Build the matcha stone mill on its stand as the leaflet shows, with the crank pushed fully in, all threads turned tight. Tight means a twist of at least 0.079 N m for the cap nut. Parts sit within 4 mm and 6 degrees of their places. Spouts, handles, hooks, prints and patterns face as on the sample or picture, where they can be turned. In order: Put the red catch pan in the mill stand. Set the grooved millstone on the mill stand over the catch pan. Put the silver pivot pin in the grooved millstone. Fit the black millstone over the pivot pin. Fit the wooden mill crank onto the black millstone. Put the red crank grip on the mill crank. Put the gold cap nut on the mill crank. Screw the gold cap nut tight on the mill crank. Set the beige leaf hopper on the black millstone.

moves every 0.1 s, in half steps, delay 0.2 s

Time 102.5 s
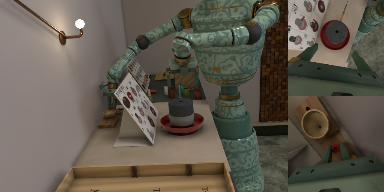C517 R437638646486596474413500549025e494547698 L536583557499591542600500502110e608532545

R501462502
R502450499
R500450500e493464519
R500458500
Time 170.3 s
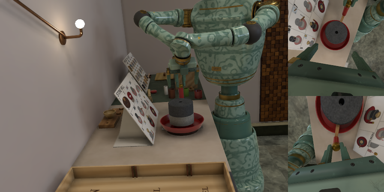C517 R540600608500600499402499480025e497509654 L536583557499591542600500502110e608532545

R500500500500520500500
R500500500500524500500
R500500500500520500500
R500500500500510500505
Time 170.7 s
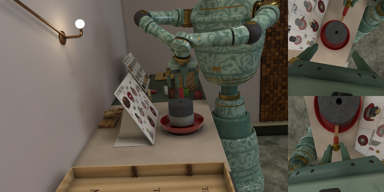C517 R540600608500600499401500488026e497509654 L536583557499591542600500502110e608532545

hold
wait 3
R498500501
R498500501500500500500
R496500501501498502500
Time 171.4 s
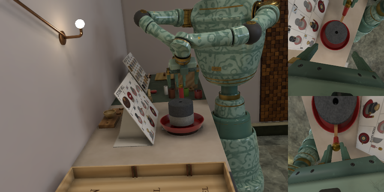C517 R540600608500600499400500494026e497509654 L536583557499591542600500502110e608532545

R493500501501496502500
R491500502498494501500
R491500502498494501500
R493500501500496503500
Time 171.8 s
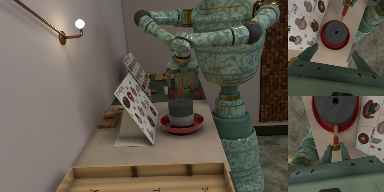C517 R539600608500600499400500492026e497509654 L536583557499591542600500502110e608532545

R494500500501496502500
hold
hold
R498500501
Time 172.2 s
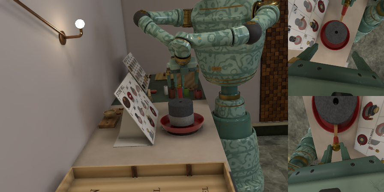C517 R538600608501600499401501488026e496509655 L536583557499591542600500502110e608532545

hold
hold
R498500501500502503516
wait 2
R502498499500500500500
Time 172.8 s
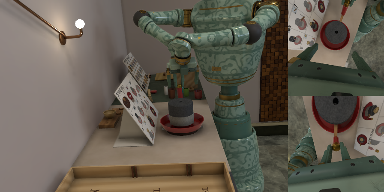C517 R538600608500600499401500488040e496509655 L536583557499591542600500502110e608532545

R503488500
R501468502
R501444502
R501424502
